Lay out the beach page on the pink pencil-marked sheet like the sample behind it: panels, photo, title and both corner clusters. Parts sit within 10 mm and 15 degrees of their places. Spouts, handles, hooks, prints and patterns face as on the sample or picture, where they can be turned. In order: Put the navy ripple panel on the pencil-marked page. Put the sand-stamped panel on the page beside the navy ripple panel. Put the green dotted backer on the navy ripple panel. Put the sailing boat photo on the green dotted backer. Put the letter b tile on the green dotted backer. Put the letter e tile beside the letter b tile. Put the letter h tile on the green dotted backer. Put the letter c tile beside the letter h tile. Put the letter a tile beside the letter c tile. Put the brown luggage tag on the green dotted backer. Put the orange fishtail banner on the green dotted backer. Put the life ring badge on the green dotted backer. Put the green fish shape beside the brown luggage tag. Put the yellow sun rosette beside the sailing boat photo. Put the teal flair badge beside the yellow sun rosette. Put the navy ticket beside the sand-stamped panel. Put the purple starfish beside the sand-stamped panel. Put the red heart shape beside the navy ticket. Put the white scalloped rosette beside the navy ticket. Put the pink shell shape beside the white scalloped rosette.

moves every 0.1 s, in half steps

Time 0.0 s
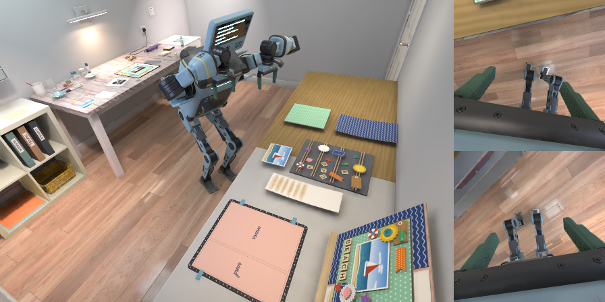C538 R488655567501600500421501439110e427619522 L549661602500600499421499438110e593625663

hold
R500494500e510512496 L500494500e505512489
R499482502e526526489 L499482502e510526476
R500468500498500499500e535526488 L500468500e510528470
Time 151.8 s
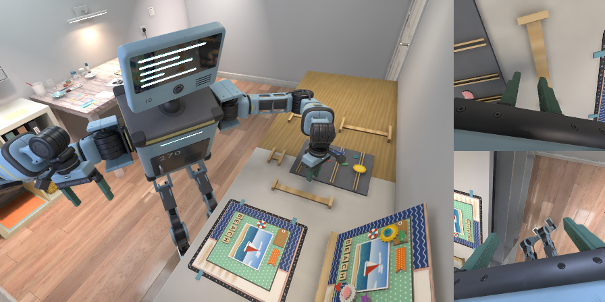C538 R388643376522597486403523504110e310628393 L576681429499600499422499437030e575637505

L602506574501440498500
L602510572500442500500
L601512571500442500500
L598514572501442498500
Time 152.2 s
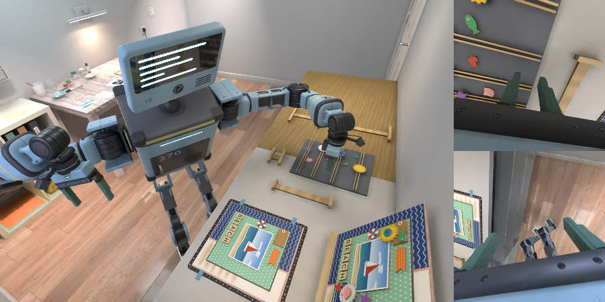C538 R388643376522597486403523504110e310628393 L598683445499600499458499409030e572636517

L598516572501442498500
L591520567501446498500
L582520559500452500500
L559514541500466500500
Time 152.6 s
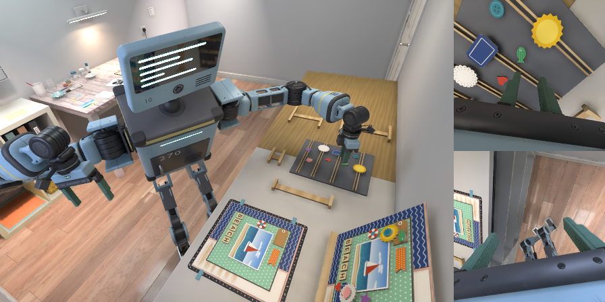C538 R388643376522597486403523504110e310628393 L618687459500600499497499400030e571636521

L537508526501478498500
L517504511501490498500
hold
hold
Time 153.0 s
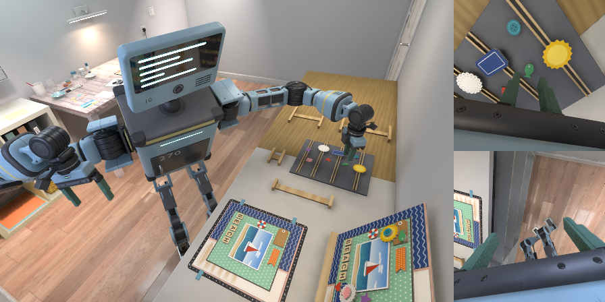C538 R388643376522597486403522504110e310628393 L623688463500600500507500400030e571636521

hold
hold
L500512500
L500524500
L500534500
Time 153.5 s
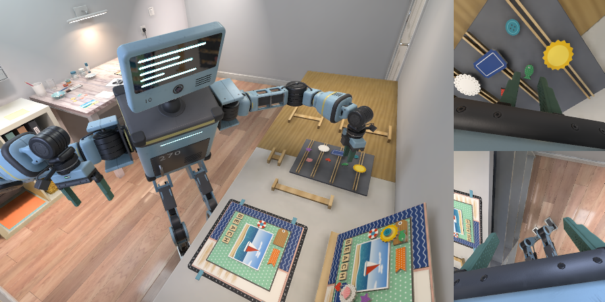C538 R388643376522597486403522504110e310628393 L623690463500600500507500400030e571636521

L500534500
L500530500
L500522500
L500518500
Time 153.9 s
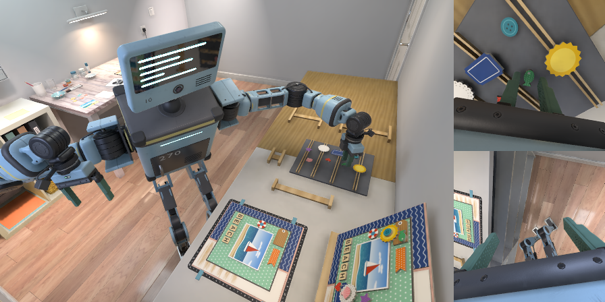C538 R388643376522597486403522504110e310628393 L623697463500600500507500400030e571637521

L500516500
hold
hold
L500500500500500500481
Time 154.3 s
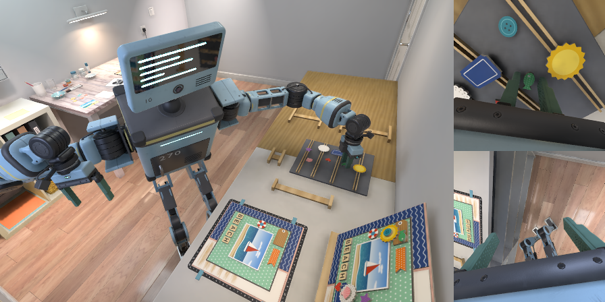C538 R388643376522597486403522504110e310628393 L623699463500600500507500400030e572638521

hold
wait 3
L500500500500500500495
hold
hold
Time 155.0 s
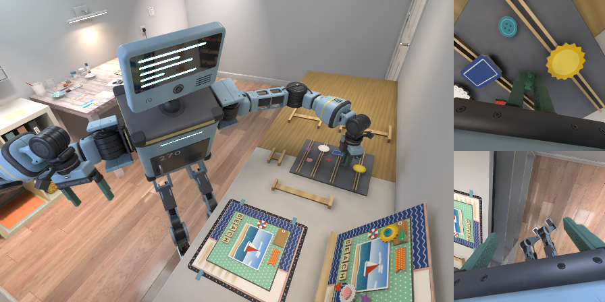C538 R388643376522597486403522504110e310628393 L623699463500600500507500400016e572638521

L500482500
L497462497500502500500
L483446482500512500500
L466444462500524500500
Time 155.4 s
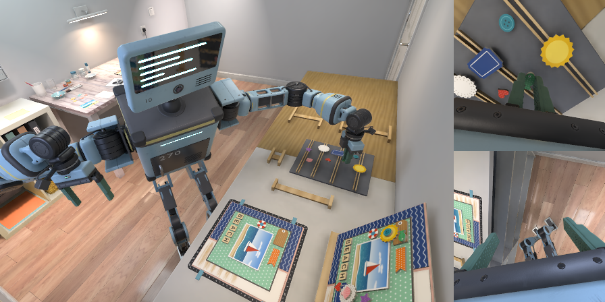C538 R388643376522597486403522504110e310628393 L620690460500600500501500400016e571637521

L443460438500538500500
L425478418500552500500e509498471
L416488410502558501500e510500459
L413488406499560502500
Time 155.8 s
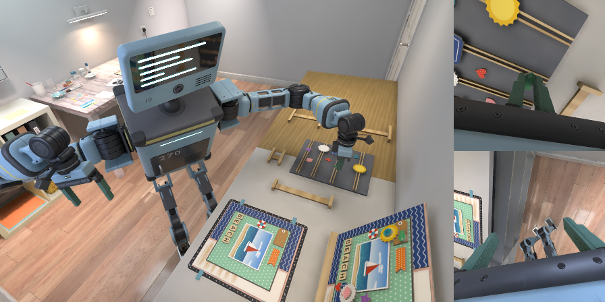C538 R388643376522597486403522504110e310628393 L604685443501600500463500407016e573636515

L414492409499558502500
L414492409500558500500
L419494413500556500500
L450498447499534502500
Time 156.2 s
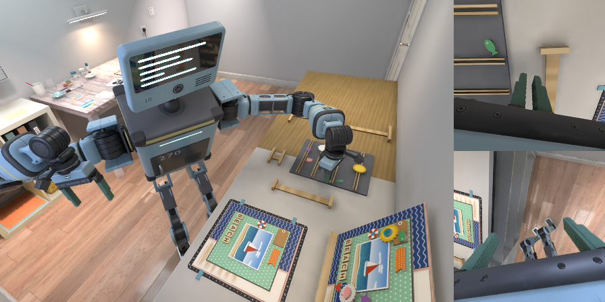C538 R388643376522597486403522504110e310628393 L587684424500600500429500430011e575639501

hold
hold
L509498506500492500519
L516494509500484500500
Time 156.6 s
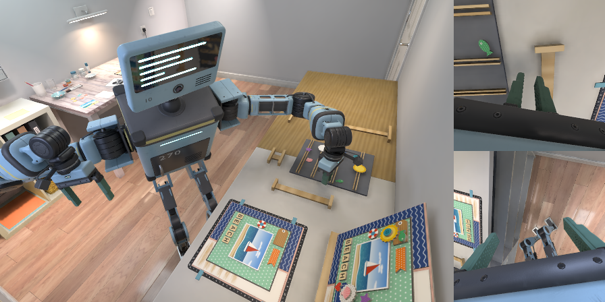C538 R388643376522597486403522504110e310628393 L587683424500600500430500428026e575639500

L531492519500470500500
L546494530500456500500
L558504537500444500500
L565514542500438500500
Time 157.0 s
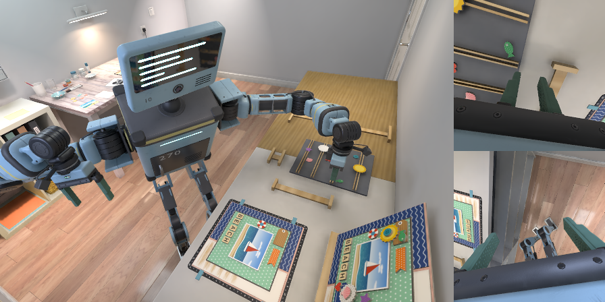C538 R388643376522597486403522504110e310628393 L598683431500600499459499409030e575639503

L562522538500442500500
L552524532500450500500
L534520522500466500500
L520514515501480498500
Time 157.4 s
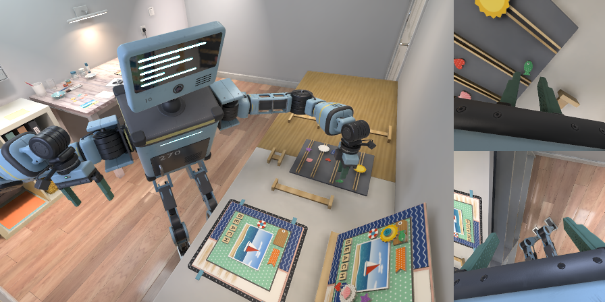C538 R388643376522597486403522504110e310628393 L607688437499600499490499401030e574639506

L510506506501490498500
hold
hold
hold
L498512499
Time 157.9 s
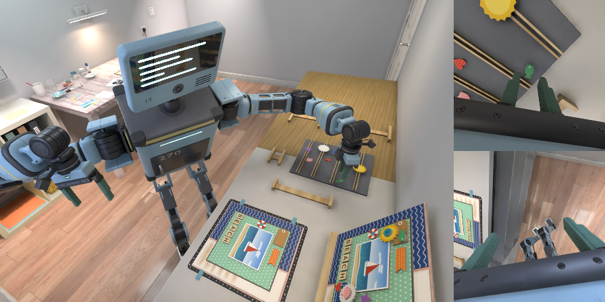C538 R388643376522597486403522504110e310628393 L608688437500600500493500400030e574639507

L499524497
L499532497
L499532497
L500528500
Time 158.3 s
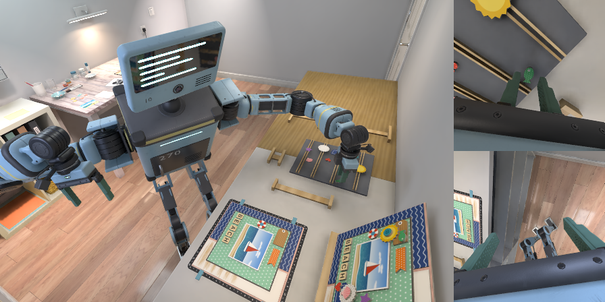C538 R388643376522597486403522504110e310628393 L608694437500600500493500400030e574641507

L500522500498498499500
L500516500
L500514500
L500510500
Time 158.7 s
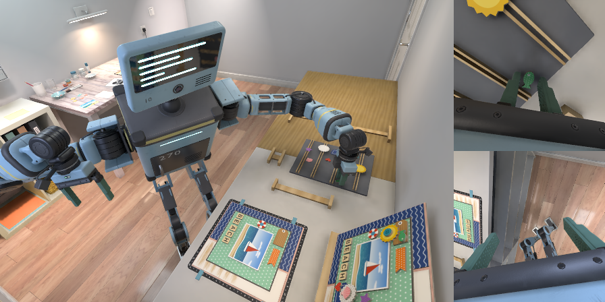C538 R388643376522597486403522504110e310628393 L608698437500600499494499400030e574642507

hold
hold
L500498500500500500482
hold
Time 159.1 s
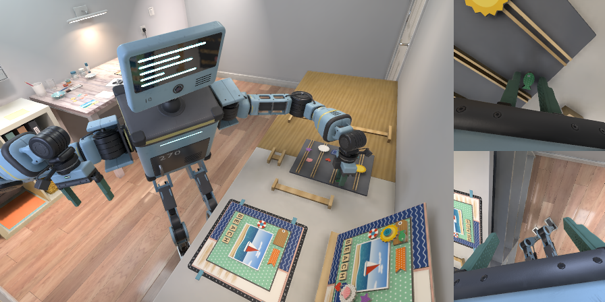C538 R388643376522597486403522504110e310628393 L608699437500600499494499400030e574642507

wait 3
L500500500500500500495
hold
hold
L500482500
L497462497500502500500
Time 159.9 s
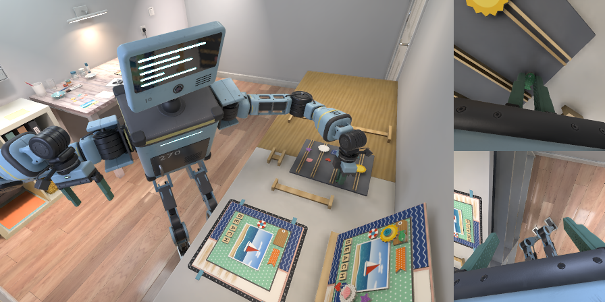C538 R388643376522597486403522504110e310628393 L608698437500600499494499400016e574642507

L484446485500514500500e503480493
L465444469502528501500e503482482
L441456444500544500500
L421476425500560500500
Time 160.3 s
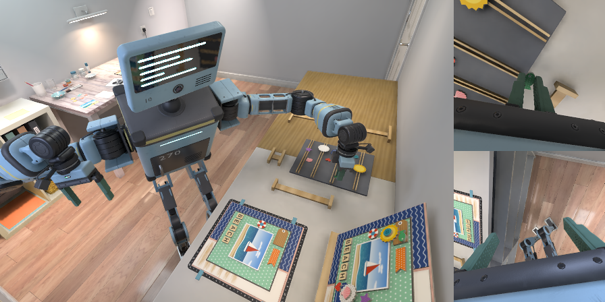C538 R388643376522597486403522504110e310628393 L600687430500600499474499403016e575639503

L411486416502568501500
L407488415501570503500
L408490413499572502500
L408492413500572500500e491502416
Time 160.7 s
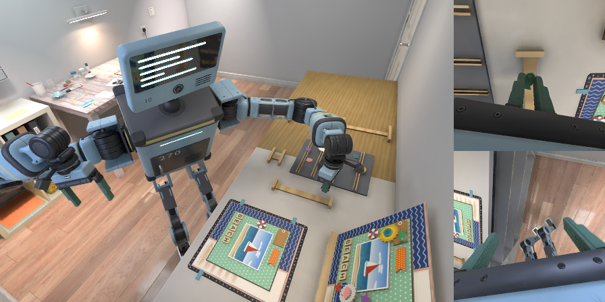C538 R388643376522597486403522504110e310628393 L581684412500600500429499429016e575641488

L408496413500570500500e486500417
L407500415499570502500e481502414
L409504416499570502500
L410506414498570499500
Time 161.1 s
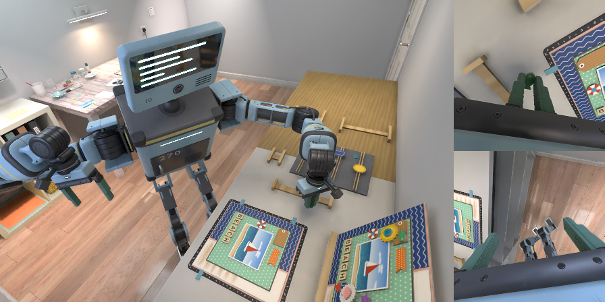C538 R388643376522597486403522504110e310628393 L561684393499600500403499475016e570642469

L410508414498570499500
L409510416498568499500
L415514422500564500500e450498417
L425520430500558500500e450498428
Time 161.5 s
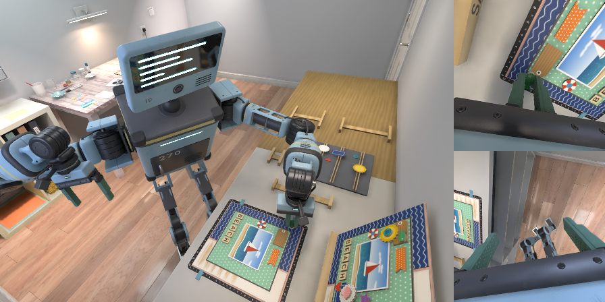C538 R388643376522597486403522504110e310628393 L542686375500600500403500526016e560642449

L451534452498540499500
L475550477498520499500
L492542493499506502500
L498528499
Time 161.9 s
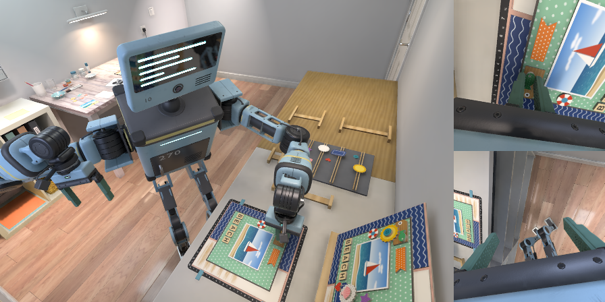C538 R388643376522597486403522504110e310628393 L534694368500600500410500544016e555646443

L500520500
L500518500
hold
hold
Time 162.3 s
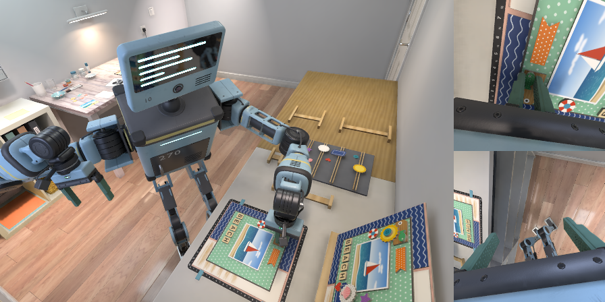C538 R388643376522597486403522504110e310628393 L534698368499600500410499544016e555647443

hold
L502500501500500500510
L502500501500500500506
hold
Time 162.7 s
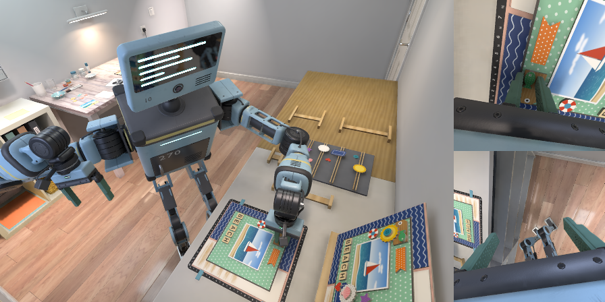C538 R388643376522597486403522504110e310628393 L535698368499600500410499544022e555647443

hold
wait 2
L500482500
L501462503
L517446516500492500500
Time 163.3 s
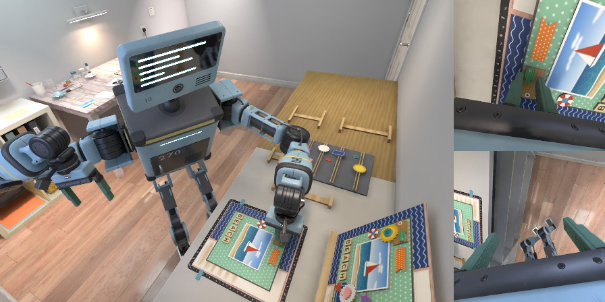C538 R388643376522597486403522504110e310628393 L535692369499600500410500543022e555646443

L537442532500482500540
L564452554500468500540e545474555
L585468571500458500540
L595478580500454500528
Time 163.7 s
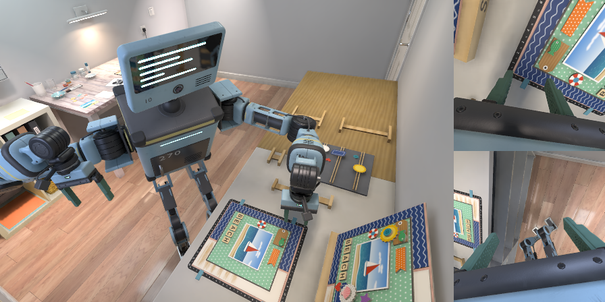C538 R388643376522597486403523504110e310628393 L550683381500600499402500519061e564641454

L594482582500454500500
L596486582502454501500
L596488582502454501500e529492583
L597490580500454500500e524490585
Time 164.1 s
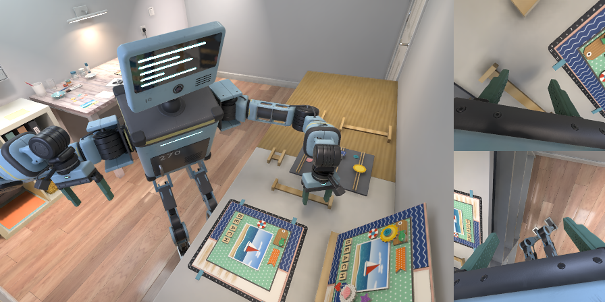C538 R388643376522597486403523504110e310628393 L571680399500600499401499484068e572640473

L596494582500454500500e519488581
L594498582502454501500
L595498580501454498500
L597502580501454498500
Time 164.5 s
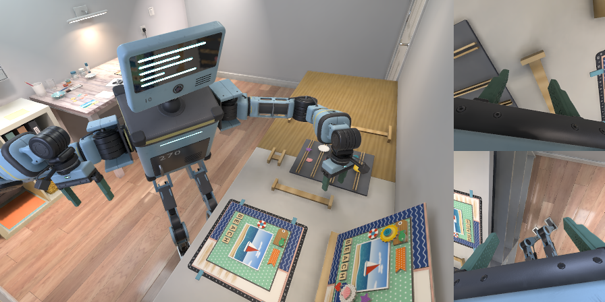C538 R388643376522597486403522504110e310628393 L591679417500600499413500451068e575639490

L596506582500454500500
L596510582500454500500
L597510580500454500500
L595514580500454500500e500490532
